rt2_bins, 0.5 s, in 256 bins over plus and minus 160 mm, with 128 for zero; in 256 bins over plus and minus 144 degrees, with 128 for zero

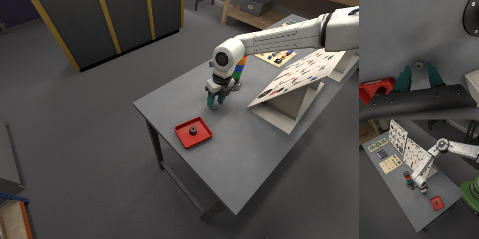R 783 -240 38, -1 0 -100, -18 -98 0, 42. Base. Head -36 54. Camera 501 152 546, 48 -34 -81, -59 -81 0

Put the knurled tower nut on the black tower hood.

0 128 128 113 128 128 128 205 128 128 128 128 128
